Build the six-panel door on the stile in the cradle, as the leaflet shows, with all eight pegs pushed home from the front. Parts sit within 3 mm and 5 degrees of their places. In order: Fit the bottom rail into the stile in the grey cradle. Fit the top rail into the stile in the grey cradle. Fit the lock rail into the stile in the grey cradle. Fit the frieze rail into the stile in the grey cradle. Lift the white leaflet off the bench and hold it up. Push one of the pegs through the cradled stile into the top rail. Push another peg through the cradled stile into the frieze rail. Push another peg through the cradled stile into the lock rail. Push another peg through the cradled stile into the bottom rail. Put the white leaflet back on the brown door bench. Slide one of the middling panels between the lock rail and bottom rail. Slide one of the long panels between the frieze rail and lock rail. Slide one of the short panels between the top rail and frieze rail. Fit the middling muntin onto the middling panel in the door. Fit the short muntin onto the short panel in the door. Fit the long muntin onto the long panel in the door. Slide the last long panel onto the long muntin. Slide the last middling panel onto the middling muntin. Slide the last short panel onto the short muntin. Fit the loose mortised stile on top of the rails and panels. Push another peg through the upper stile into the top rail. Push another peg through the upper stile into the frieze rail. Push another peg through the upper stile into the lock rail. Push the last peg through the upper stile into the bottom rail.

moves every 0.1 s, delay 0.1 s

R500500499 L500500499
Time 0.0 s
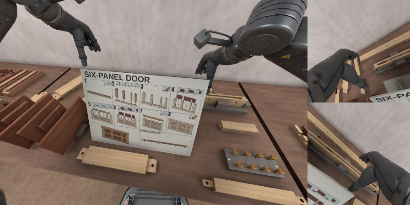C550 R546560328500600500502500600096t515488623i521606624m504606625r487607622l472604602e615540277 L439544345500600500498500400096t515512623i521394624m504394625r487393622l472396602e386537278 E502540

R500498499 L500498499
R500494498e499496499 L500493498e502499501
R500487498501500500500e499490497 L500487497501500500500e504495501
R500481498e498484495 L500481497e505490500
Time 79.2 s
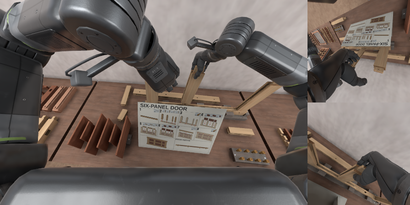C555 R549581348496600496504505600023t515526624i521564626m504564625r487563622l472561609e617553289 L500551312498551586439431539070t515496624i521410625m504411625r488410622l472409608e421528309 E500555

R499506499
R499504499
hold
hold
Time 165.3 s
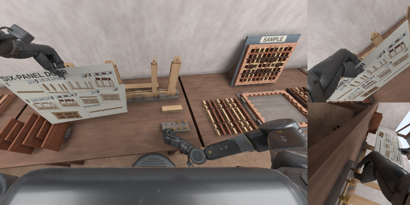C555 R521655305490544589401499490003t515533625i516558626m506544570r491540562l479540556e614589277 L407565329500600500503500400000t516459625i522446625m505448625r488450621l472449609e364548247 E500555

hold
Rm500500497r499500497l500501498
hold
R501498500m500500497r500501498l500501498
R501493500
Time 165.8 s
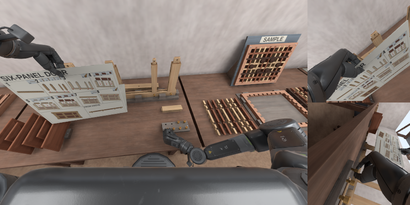C555 R521655305490544589401499490003t515533625i516558626m506544566r490540558l478541553e614589277 L407565329500600500503500400000t516460625i522446625m505448625r488450621l472449609e364548247 E500555

R500486500
R500481500m500501498r499502499l500501499
R501475500
R501467500e509483501
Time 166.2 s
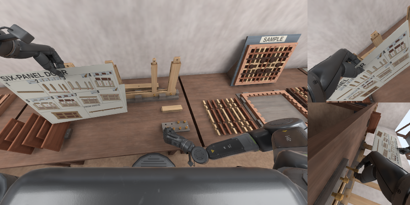C555 R521649305490544589401499490004t515533625i516558626m506545563r490542556l478542552e616587277 L407565329500600500503500400000t516460625i522446625m505448625r488450621l472449609e364548247 E500555

R503466506e510479502
R508473518e512475501
R510487525501496498500
R507502524502490495500
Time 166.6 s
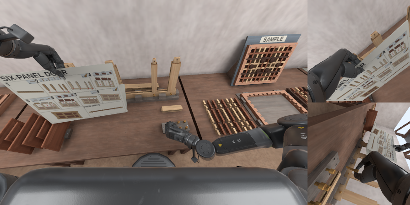C555 R523636309490544589401499489004t515533625i516558626m507545563r490542556l478542551e620578277 L407565329500600500503500400000t516459625i522446625m505448625r488450621l472449609e364548247 E500555

R503511520503485492500
R500513516504483491500
R498512514504482491500
R496511513505482492500
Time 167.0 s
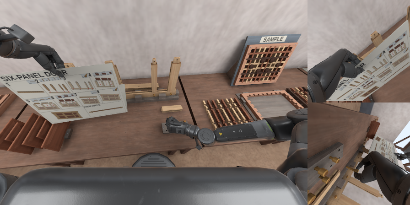C555 R523640317476541588406511469004t515533625i516558626m507545563r490542556l478542551e622572279 L407565329500600500503500400000t516460625i522446625m505448625r488450621l472449609e364548247 E500555

R494510513505483492500e494494512
R493510513506483492500e493497512
R493507512505485493500
R494506508504488495500
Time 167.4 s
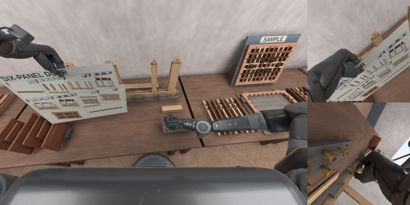C555 R520643322460538583418525449004t515533625i516558626m507545563r490542556l478542551e619569283 L407565329500600500503500400000t516460625i522446625m505448625r488450621l472449609e364548247 E500555

R495504506504490496500
R496505505504491496500e498509498
R494505507504490496500e490494515
R491506510506488495500e478477535
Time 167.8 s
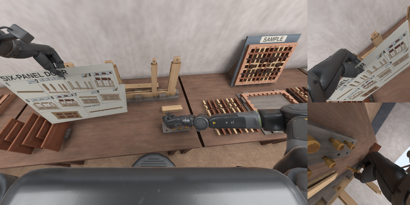C555 R517645324450536579428533439004t515533625i516558626m507545563r490542556l478542551e618572283 L407565329500600500503500400000t516459625i522446625m505448625r488450621l472449609e364548247 E500555

R488505512507485494500e468467545
R487505512508484493500e464470541
R487505511509484493500
R486505511510484493500e466483527
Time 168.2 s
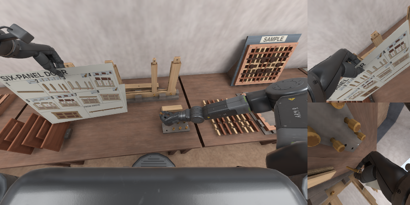C555 R512647329437533571445545430004t515533625i516558626m507545563r490542556l478542551e607562298 L407565329500600500503500400000t516459625i522446625m505448625r488450621l472449609e364548247 E500555

R484505511510484493500e467486523
R481504512511484493500
R480503512511485493500
R479503512511486493500
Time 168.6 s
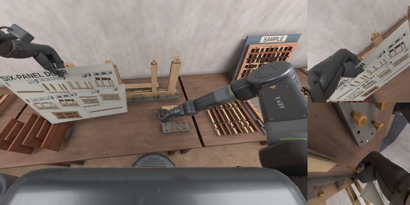C555 R505648333427530561464559428004t515533625i516558626m507545563r490542556l478542551e593555308 L407565329500600500503500400000t516459625i522446625m505448625r488450621l472449609e364548247 E500555

R478503511512486493500
R477502511513486493500
R475501511514487493500
R474500511514488493500
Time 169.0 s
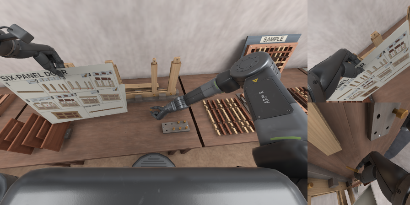C555 R496649337418528550485573434004t515533625i516558626m507545563r490542556l478542551e578551314 L407565329500600500503500400000t516459625i522446625m505448625r488450621l472449609e364548247 E500555

R473500511514488493500
R472500511514489492500
R470500511515490492500
R469498511515490492500
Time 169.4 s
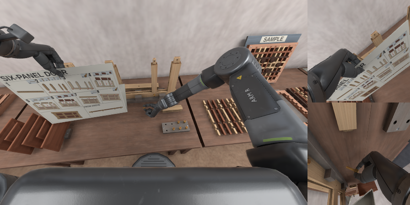C555 R483649342413528540505587451004t515533625i516558626m507545563r490542556l478542551e565549316 L407565329500600500503500400000t516459625i522446625m505448625r488450621l472449609e364548247 E500555

R468498511515491491500
R467498511516492491500
R470498508514493492500
R483499504
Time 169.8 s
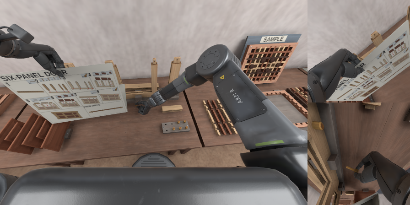C555 R469648346411530535521594473004t515533625i516558626m507545563r490542556l478542551e549547317 L407565329500600500503500400000t516459625i522446625m505448625r488450621l472449609e364548247 E500555

R495500501503499498500
R502501500
Lt499474488i498515493
hold
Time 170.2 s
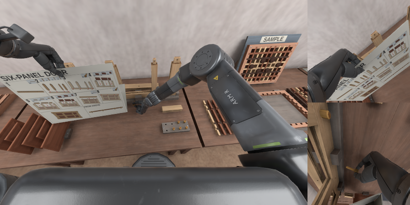C555 R466648347412531535525594478004t515533625i516558626m507545563r490542556l478542551e543547316 L407565329500600500503500400000t516459625i522446625m505448625r488450621l472449609e364548247 E500555

hold
hold
hold
hold
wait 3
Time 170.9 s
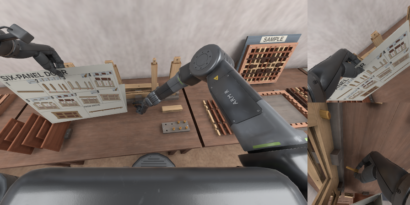C555 R466648347412531535524594478004t515533625i516558626m507545563r490542556l478542551e544547316 L407565329500600500503500400000t516459625i522446625m505448625r488450621l472449609e364548247 E500555

hold
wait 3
R493500502503499499500
R485500504507498496500e482500497
R480500505509497494500e477501496
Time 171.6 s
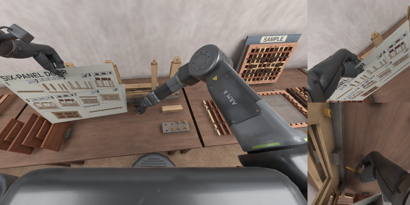C555 R464648348412531535526595480004t515533625i516558626m507545563r490542556l478542551e542547316 L407565329500600500503500400000t516459625i522446625m505448625r488450621l472449609e364548247 E500555

R477500506509497493500e479505495
R470501510512497492500e470510492
R469502509512497491500e467511490
R479501506508498494500
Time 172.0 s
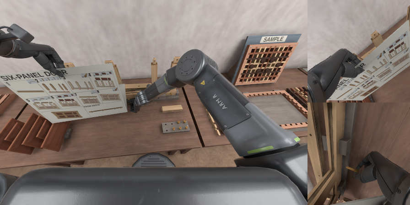C555 R455648350413535536535594493004t515533625i516558626m507545563r490542556l478542551e532549313 L407565329500600500503500400000t516460625i522446625m505448625r488450621l472449609e364548247 E500555

R493501502
R501500501501500500500
R502500500
hold
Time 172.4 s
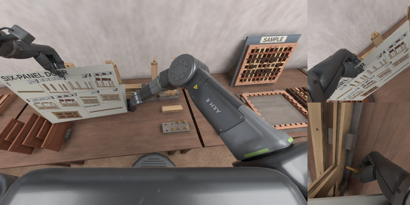C555 R450649352414537537540592501004t515533625i516558626m507545563r490542556l478542551e527551311 L407565329500600500503500400000t516459625i522446625m505448625r488450621l472449609e364548247 E500555

hold
R484506506502500498500e491517495
R471511512504499497500e487538492
R475511509
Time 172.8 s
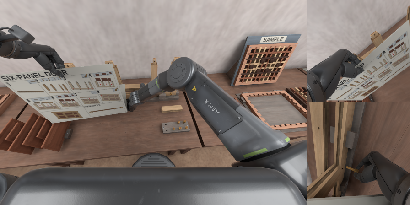C555 R446650354415537537541591503004t515533625i516558626m507545563r490542556l478542551e526553311 L407565329500600500503500400000t516459625i522446625m505448625r488450621l472449609e364548247 E500555

hold
hold
hold
hold
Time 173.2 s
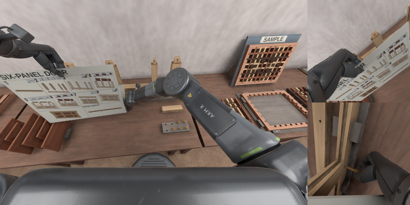C555 R441652356415538537542591504004t515533625i516558626m507545563r490542556l478542551e523561309 L407565329500600500503500400000t516460625i522446625m505448625r488450621l472449609e364548247 E500555

hold
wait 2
R502500501500497500500t501510497i501492498r500501500
R503500502501495500500
R503500504501496500500e511509502
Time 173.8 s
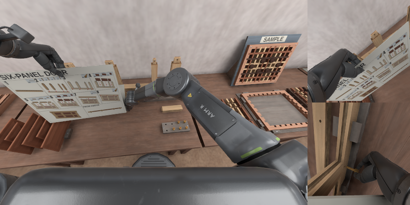C555 R441652356415538537542591505004t515533625i516558626m507545563r490542556l478542551e524562309 L407565329500600500503500400000t516460625i522446625m505448625r488450621l472449609e364548247 E500555

R501500504500498500500e509511501
R501500505e507511500
R500500503e504507499
hold
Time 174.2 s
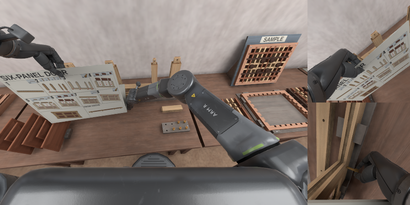C555 R442652357413538533542591507003t515534624i516559626m507545562r490543556l478542551e527565310 L407565329500600500503500400000t516460625i522446625m505448625r488450621l472449609e364548247 E500555

R501501500
hold
hold
R501500500
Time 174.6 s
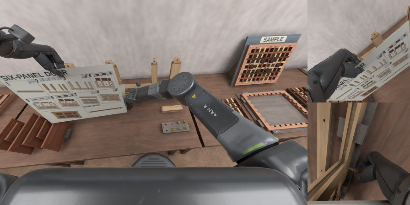C555 R442652358413538533542591507003t515534624i516559626m507545562r490543556l478542551e528567310 L407565329500600500503500400000t516459625i522446625m505448625r488450621l472449609e364548247 E500555

hold
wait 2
R500500505t502513496i502486495m500500501
R499500510t502515495i503483494
R499499514t502517494i503482493e499516496
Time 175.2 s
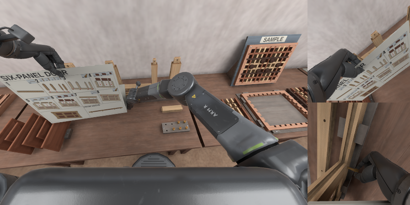C555 R442652359413538533542591507003t515534624i516559626m507545563r490543556l478542551e528567309 L407565329500600500503500400000t516459625i522446625m505448625r488450621l472449609e364548247 E500555

R499499513499500500500e499517495
R500500513m500500499e497515494
R500500511e494512494
hold
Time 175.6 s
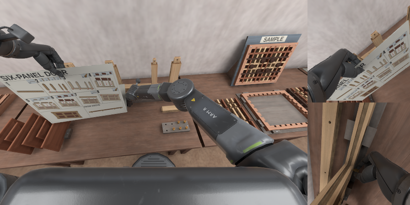C555 R441651364413538532542590506002t515535624i516558626m507545563r490543556l478542551e527573307 L407565329500600500503500400000t516459625i522446625m505448625r488450621l472449609e364548247 E500555

R501500502
hold
R501500501500501500500
hold
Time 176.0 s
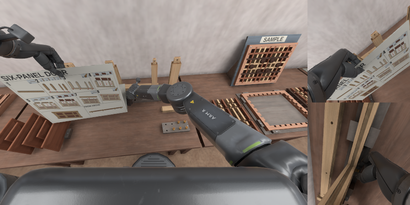C555 R441652366413538532542590506002t514534624i516558626m507545562r490543556l478542551e526575306 L407565329500600500503500400000t516459625i522446625m505448625r488450621l472449609e364548247 E500555

hold
hold
R501500500
Rt502513496i502487495
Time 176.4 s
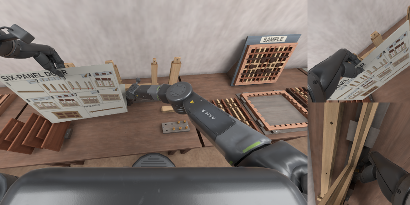C555 R441652366414539533542590505002t514534624i516558626m507545562r490543556l478542551e526575306 L407565329500600500503500400000t516459625i522446625m505448625r488450621l472449609e364548247 E500555

Rt501504499i501495499
R501500499t500499500i500501500
Rt500499500i500501500
Rt500498500i500501500
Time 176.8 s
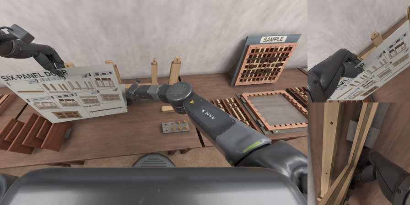C555 R441652366414538533542590505004t514533624i516560626m507545562r490543556l478542551e526575306 L407565329500600500503500400000t516459625i522446625m505448625r488450621l472449609e364548247 E500555

R501500500t500498500i500502500
Rt500495500i499506499m500500502r500499501l500499501
R501500499t501496500r500498504l500500503
Rt501499500m500499507r500499503l500499504
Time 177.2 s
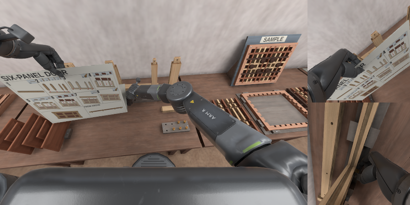C555 R441651366414538533542590505009t514530624i515562626m507545563r490543556l478542552e526575306 L407565329500600500503500400000t516459625i522446625m505448625r488450621l472449609e364548247 E500555

Ri500501500m500499504r500499507l501497504
Ri500499500m500499507l501498504
Rm500500505l501499503
Rm499500505r500500502
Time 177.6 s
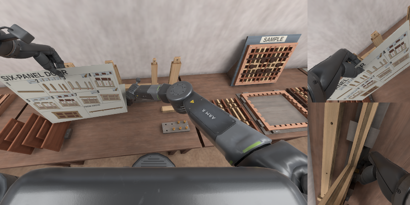C555 R441651366414538533542590505011t515529624i515567626m507544568r490541562l478539556e526575307 L407565329500600500503500400000t516459625i522446625m505448625r488450621l472449609e364548247 E500555

Ri500499500r500500502l500500502
hold
Rm500500501
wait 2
R512496495e520498508
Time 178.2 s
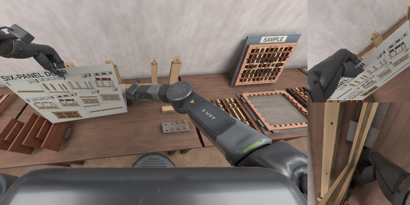C555 R441651366414538533542590505010t515529624i515565626m506543574r490540566l478539560e526575307 L407565329500600500503500400000t516459625i522446625m505448625r488450621l472449609e364548247 E500555

R524491490499500500500t500497500i500502500e540493515
R534485484497499499500i500503500e553492517
R535483476494498498500t500497500e554495512
R533483467490498496500e548493508
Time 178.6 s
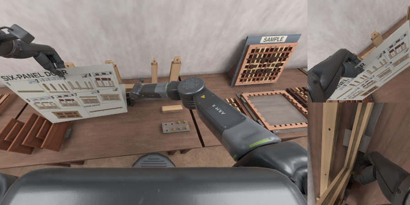C555 R449648362414540532543590504013t515527624i515567626m506543574r490540566l478539560e539572311 L407565329500600500503500400000t516459625i522446625m505448625r488450621l472449609e364548247 E500555

R528486459485498495500e536487506
R527488456482497494500
R529489456481498494500
R531489460481498494500
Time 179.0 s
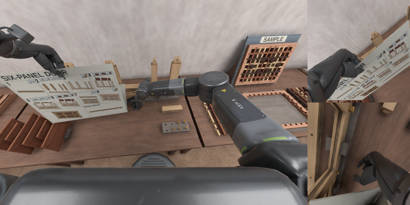C555 R460643349416549524548587491015t515526624i515568626m506543574r490540566l478539560e556568315 L407565329500600500503500400000t516459625i522446625m505448625r488450621l472449609e364548247 E500555

R533489463481499495500
R535490467480499495500
R536490470480500496500
R537491472480500496500
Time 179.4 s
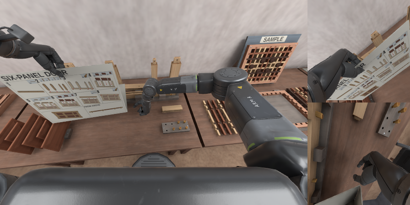C555 R473639333420560509555578471015t515526624i515568626m506543574r490540566l478539560e568565315 L407565329501600500503500400000t516459625i522446625m505448625r488450621l472449609e364548247 E500555

R538491474480500496500
R538492477480500497500
R538493480480501497500
R539493482480501497500
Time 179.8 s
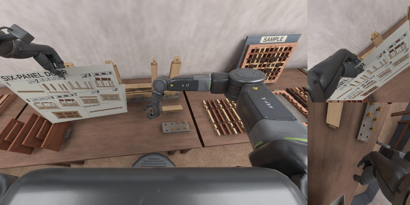C555 R490634321424565490559562449015t515526624i515568626m506543574r490540566l478539560e579564312 L407565329500600500503500400000t516459625i522446625m505448625r488450621l472449609e364548247 E500555

R539493484480501498500
R540495486480501498500
R540497487480501498500
R539498490481501498500
